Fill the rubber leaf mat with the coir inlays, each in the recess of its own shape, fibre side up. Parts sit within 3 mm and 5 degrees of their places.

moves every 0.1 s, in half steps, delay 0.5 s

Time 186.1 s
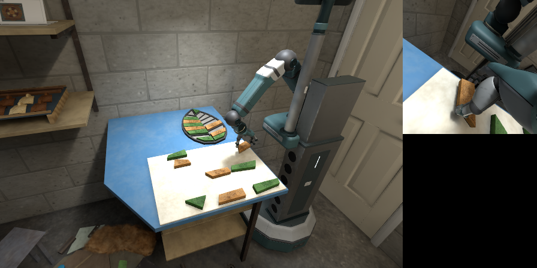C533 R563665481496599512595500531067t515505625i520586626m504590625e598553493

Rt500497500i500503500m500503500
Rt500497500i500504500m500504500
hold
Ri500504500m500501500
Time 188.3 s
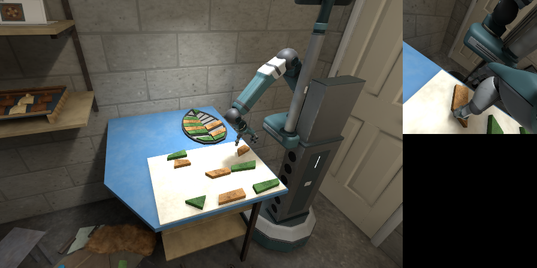C533 R563661481495599512595501531078t515500625i521593626m504594626e599552494

B454500499
B447500499
B440500499
B435500500
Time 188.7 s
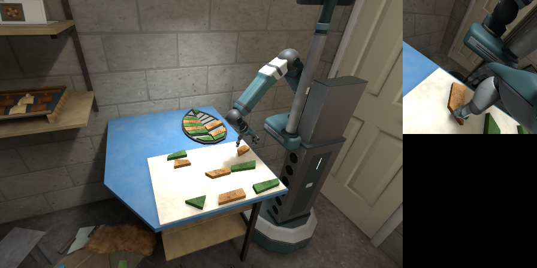C533 R565661475495599512595501531078t515500625i521593626m504594626e602552486

B432500500
B430500500
B428500499
B427500499
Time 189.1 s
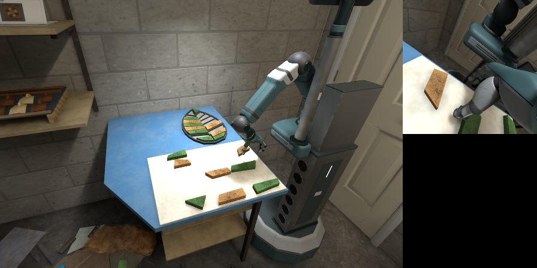C533 R572661456495599512595501531078t515500625i521593626m504594626e609552466

B427500499
B429500499
B433500499
B437500500
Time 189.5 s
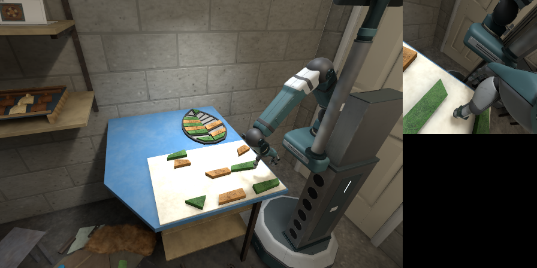C533 R581661429495599512595501531078t515500625i521593626m504594626e618552438

B442500500
B448500500
B456500500
B463500500
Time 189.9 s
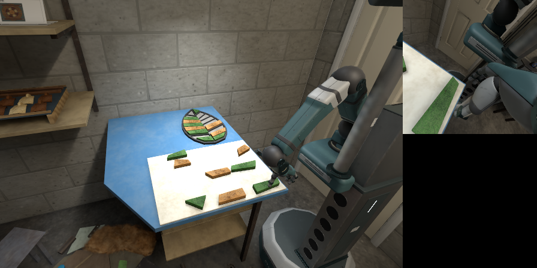C533 R591661401495599513595501530078t515500625i521593626m504594626e628552410

B471500500
B480500499
B490500500
hold
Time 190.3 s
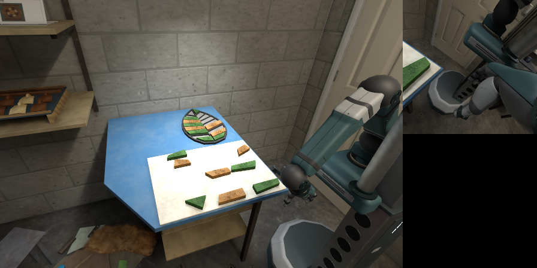C533 R598661378495599513595501530078t515500625i521593626m504594626e635552389

hold
hold
hold
R488496514504514508500t500504500i500497500m500495500
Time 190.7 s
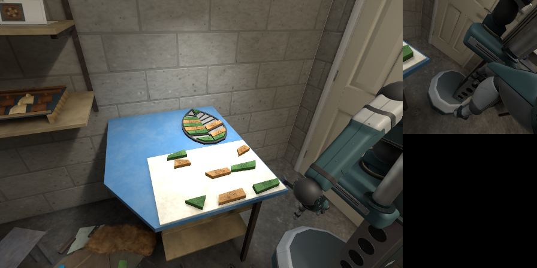C533 R602661368495599513595501530078t515500625i521593626m504594626e638552380

R476492527509530518500
R465488539512544525500t500504500i500497500m500495500
R462488547515554527500t500504500i500497500m500495500
R458486554516562530500t500504500i500496500
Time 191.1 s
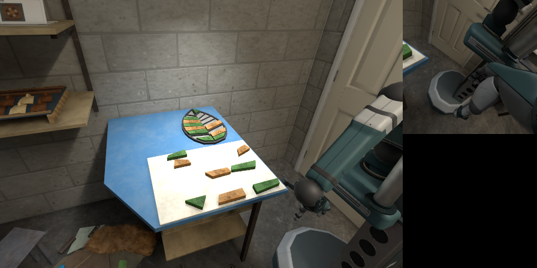C533 R601661368495599512595501530078t515500625i521593626m504594626e638552381

R457486558517566531500
R461488560516570530500t500501500i500501500
R463490560516570530500t500505500i500498500m500498500
R465490561514570529500t500501500i500499500m500499500
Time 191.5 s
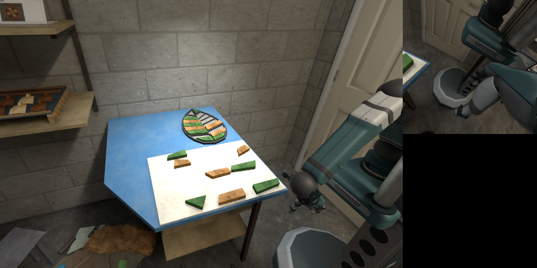C533 R596659374486597521599512507070t515504625i521590626m504589626e638549386

R468492560512572528500t500504500i500496500m500498500
R469494562511572527500t500499500i500499500m500501500
R472496561509572526500
R473496564506572526500
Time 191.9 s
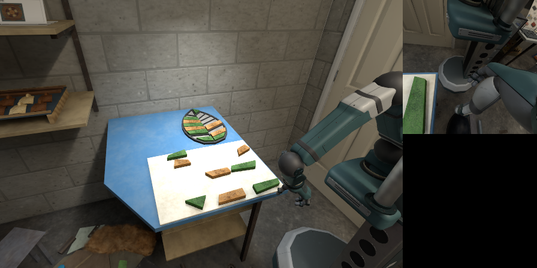C533 R587656388481590540586535464064t515508625i521587626m504585626e638547394

R473496564506572526500
R473498564505574525500
R474502565503574524500
R476504566500572524500
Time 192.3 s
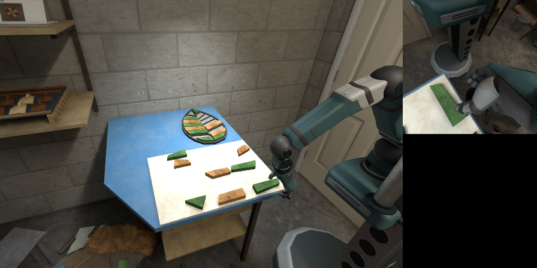C533 R580655402490582556549553431059t515510625i521585626m504584626e640545401

R478504567500572524500
R478504570497574525500
R477506572497574525500
R479508573495572525500
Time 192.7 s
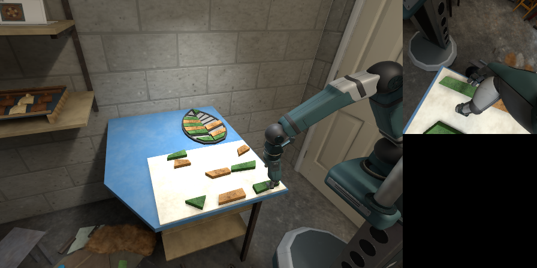C533 R575654416507580560497560420061t515509625i521585626m504585626e641544408

R479508576493572527500
R480508578492572529500
R481508580492572529500
R483510583489570529500
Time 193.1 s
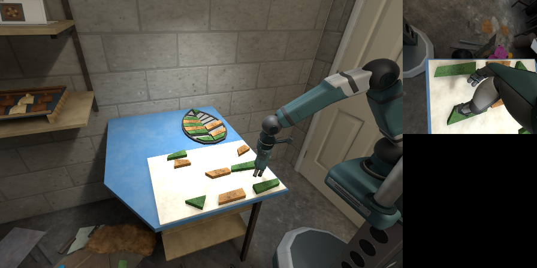C533 R571655430523583551447555435061t515509625i521585626m504585626e642544415

R487510586488570531500
R487510589488568531500
R490508591487568532500
R495508591487564532500
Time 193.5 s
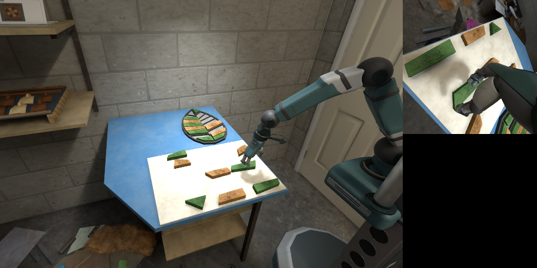C533 R566657445529590532412539471061t515509625i521585626m504585626e642544421

R499508585488558531500
R502506564490544525500
R502504543493528517500
R503502524499514509500
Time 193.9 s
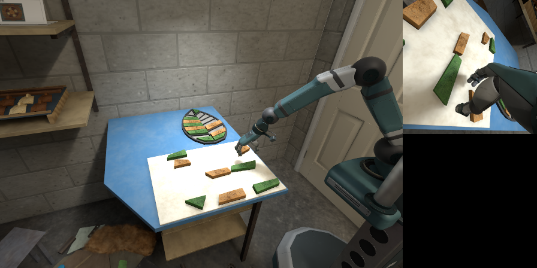C533 R562660461520597511403518517061t515509625i521585626m504585626e643546428

R503502514499506504500
hold
hold
hold
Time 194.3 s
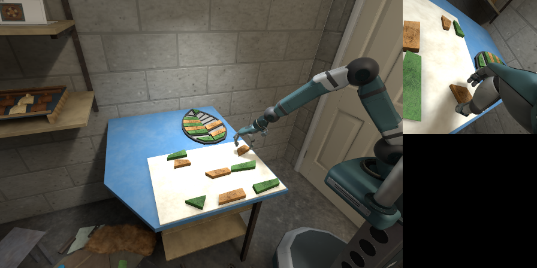C533 R561661476501600498414502551061t515509625i521585626m504585626e643548434

R501508498
R502516497
R501526498
R500528500
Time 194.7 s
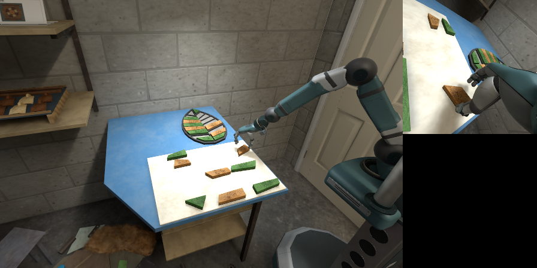C533 R561661478498600497417500555061t515509625i521585626m504585626e643548434

R500526500
R500518500
R501510498
hold
hold
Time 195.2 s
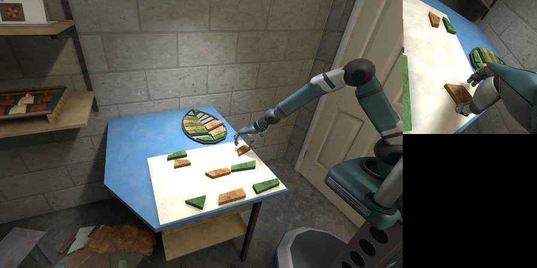C533 R561665478498600497416500555061t515509625i521585626m504585626e641550436

Rt500505500i500495500m500494500
Rt500511500i500489500m500488500
Rt500511500i500489500m500488500
Rt500511500i500487500m500487500
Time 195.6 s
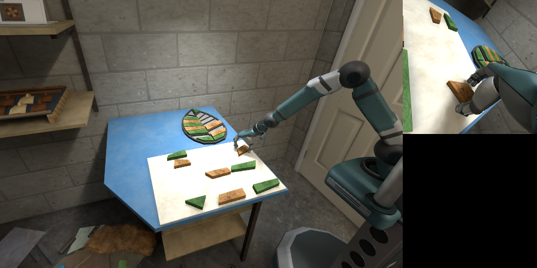C533 R561669478498600497416500555061t515509625i521585626m504585626e640551436

Rt500510500i500494500m500494500
Rt500498499i500499499
Rt500504499i499495499m500499499
Rt501508498i499492498m500498498
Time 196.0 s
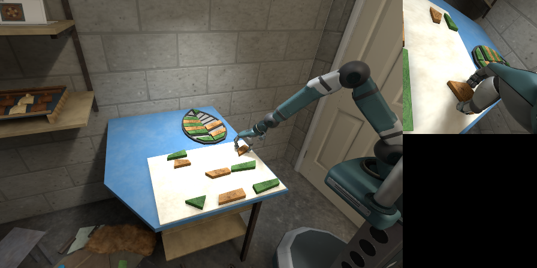C533 R561669478498600497416500555043t515518625i521576626m504575626e640551436

Rt501513498i500491499m500497499
Rm500497499
hold
Ri499492498
hold
